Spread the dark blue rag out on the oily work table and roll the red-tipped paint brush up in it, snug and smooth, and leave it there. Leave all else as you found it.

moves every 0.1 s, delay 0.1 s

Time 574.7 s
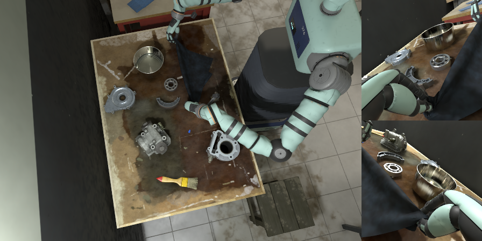C575 R495774429521594473421500439000t510544600i517544605m502547605e572747479 L514774342508594534598500478000t512466605i518457606m504461606e596730282

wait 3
R501499500t506515491i499483491m502490495
Rt504504498i499492496m501495497
Rt503489503i500502500m500501499
Rt503484505i500506501m500503500
Rt504482505i500507501m500504500
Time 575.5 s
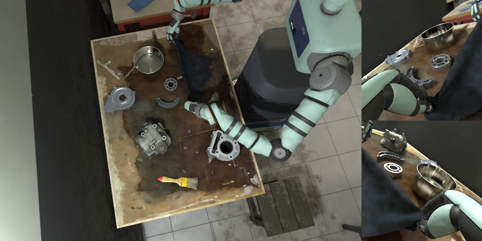C575 R495774429521594473421500439000t510541601i517546605m503549605e572747479 L514774342508594534598500478000t512466605i518457606m504461606e596730282

Rt503487503i500505500
Rt500496501i500502500m500501500
Rt499501500
Rt499497499i500504500m500504500
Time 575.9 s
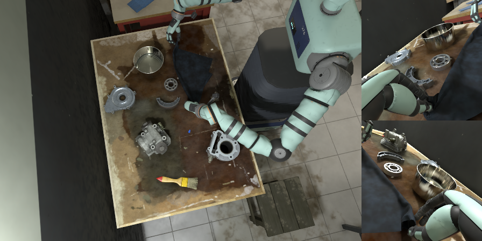C575 R495774429521594473421500439013t513526605i517551605m503551605e572747479 L514774342508594534598500478000t512466605i518457606m504461606e596730282

hold
Rt500497500
hold
Rt500495500i500505500m500505500
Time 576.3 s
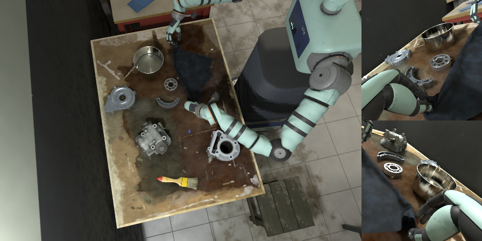C575 R495774429521594473421500439019t512523605i518555605m503555605e572747479 L514774342508594534598500478000t512466605i518457606m504461606e596730282

Ri500505500m500506500
hold
Ri500502500
hold
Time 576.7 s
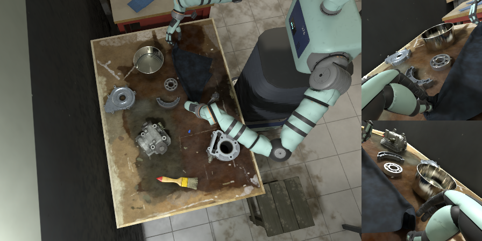C575 R495774429521594473421500439029t512519604i518560605m503561605e572747479 L514774342508594534598500478000t512466605i518457606m504461606e596730282

hold
R501490503
R500475508
R507473504502501501500 L501498500
R520485493505503502500
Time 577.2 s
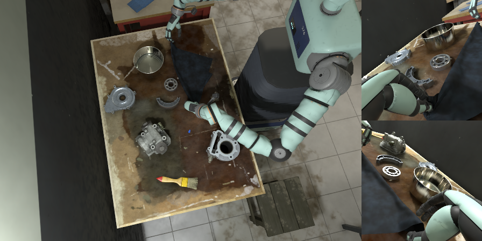C575 R496767431520594474420500440029t512519604i518561605m503561605e571745483 L514774342508594534598500478000t512466605i518457606m504461606e596730282

R531496483507504504500t501499500
R537502478507505505500
R539505475507505505500t500499500e520518495
R539506475507504504500e518518490
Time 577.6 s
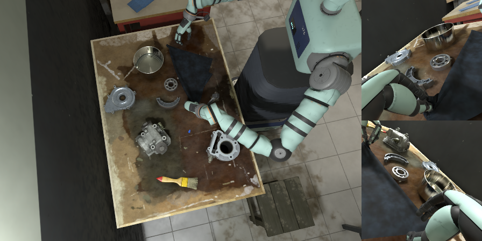C575 R511768422511598483416500446030t513518604i518561605m503561605e580751484 L514774342508594534598500478000t512466605i518457606m504461606e596730282

R539506475508504504500i500501500
R539506475508505504500
R540505475508505505500t500499500
R540505475508504505500
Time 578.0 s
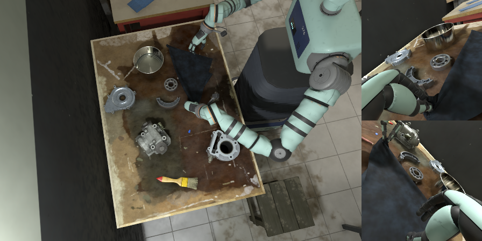C575 R527771411503600495412500453031t513518604i518561605m503561605e587758478 L514774342508594534598500478000t512466605i518457606m504461606e596730282

R531504481506503503500
R514501491
hold
hold
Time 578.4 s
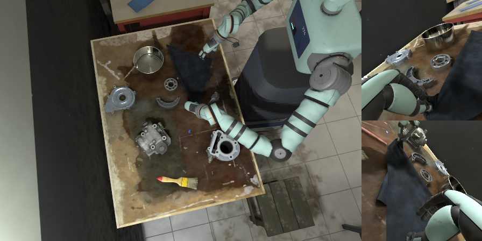C575 R535772406500600500410500455032t513517604i518561605m503561605e591761473 L514774342508594534598500478000t512466605i518457606m504461606e596730282

hold
hold
R501499501
R500500502
hold
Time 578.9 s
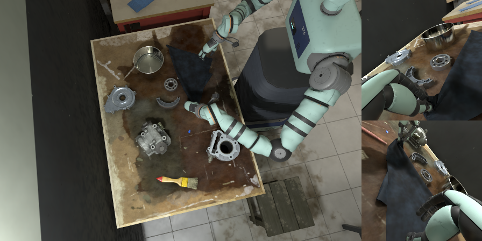C575 R535773406501600500411501455032t513517604i518561605m503561605e590761473 L514774342508594534598500478000t512466605i518457606m504461606e596730282

hold
hold
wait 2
R502511500499501502500
R502523500499501503500
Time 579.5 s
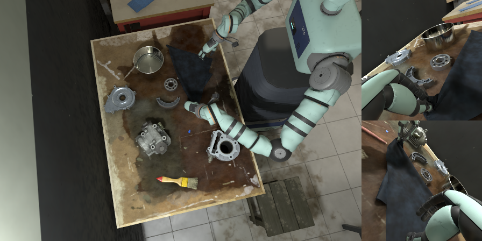C575 R535775406500600500410500456032t513517604i518561605m503561605e592762474 L514774342508594534598500478000t512466605i518457606m504461606e596730282

R502524500
R501520501
R501510501
hold
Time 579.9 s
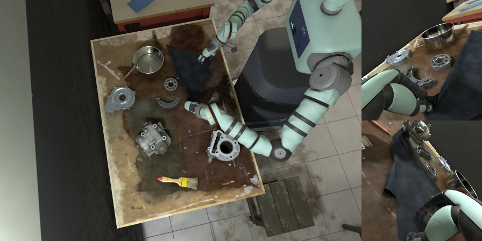C575 R535784406498600499410498456032t513517604i518561605m503561605e595762477 L514774342508594534598500478000t512466605i518457606m504461606e596730282

R501499500
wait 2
R501500501
R501502501
R501504501
R500505501t500501500i500499500m500499500
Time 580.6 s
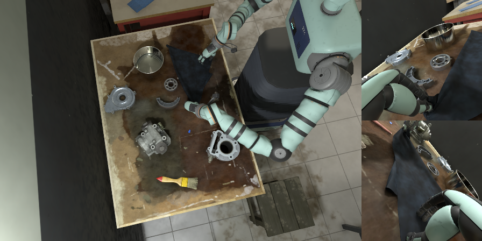C575 R535784406498600499410498456032t512517604i518561605m503561605e595762477 L514774342507594534598500478000t512466605i518457606m504461606e596730282

R499505500t500504500i500495500m500495500
hold
R498504500i500495500m500495500
R497504500i500495500m500495500
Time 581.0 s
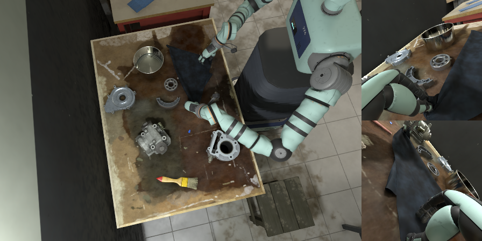C575 R535784406498600499410498456028t512516604i518557605m503556605e594762476 L514774342507594534598500478000t512466605i518457606m504461606e596730282

R498504500t501505500i500495500m500495500
R498504500t501501500i500495500m500495500
R498504500i500495500m500495500
R498504500i500495500m500495500
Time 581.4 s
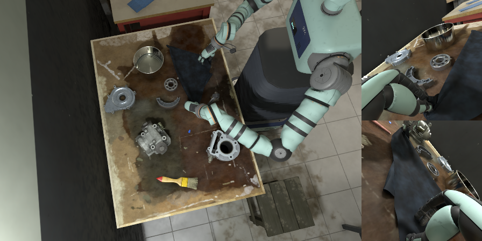C575 R534784405498600499410498456024t512514604i518552605m503550605e594762476 L514774342507594534598500478000t512466605i518457606m504461606e596730282

R498504500i500495500m500495500
R498504500i500494500m500495500
R498504500i500494500m500495500
R499504500i500494500m500495500
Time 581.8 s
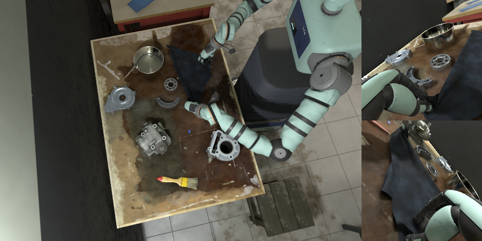C575 R533784405498600499410498456018t512514604i518545606m503544605e593762475 L514774342507594534598500478000t512466605i518457606m504461606e596730282

R500504500i500494499m500495500
Rt500505500i500497499m500498500
Rt501516498i499492497m501497498
Rt502526494i498487494m501494497
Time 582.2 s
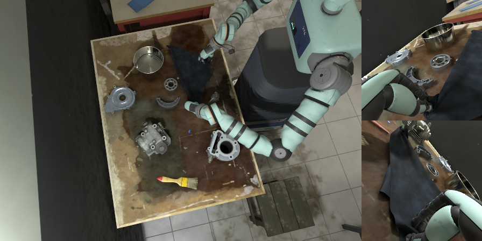C575 R533784405499600500410499456011t512516604i517539604m503539605e593762475 L514774342507594534598500478000t512466605i518457606m504461606e596730282

Rt503532490i498485492m501492496
Rt503525490i498487492m501492496
hold
Rt503526490
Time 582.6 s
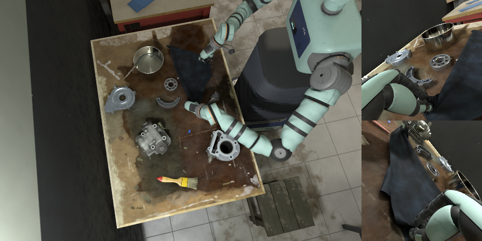C575 R532784405498600500410498456000t512525603i517536603m503536603e593762475 L514774342507594534598500478000t512466605i518457606m504461606e596730282

Rt503526490
hold
R497495501t503527490 L500493501
R490476504 L498480502
R485456505 L497468503
R484449506 L498463504
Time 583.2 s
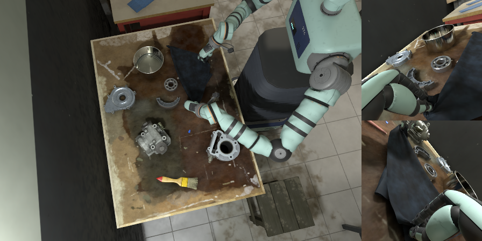C575 R529777406498600499410498456000t513526604i517537604m503536604e588760473 L513769342508594534598500478000t512466605i518457606m504461606e594727281

R483449506 L499462504
R481450507e469482492 L498462504
R479452508499498501500 L497462504499501501500
R476454509498493502500i497484491 L496462505496504504500
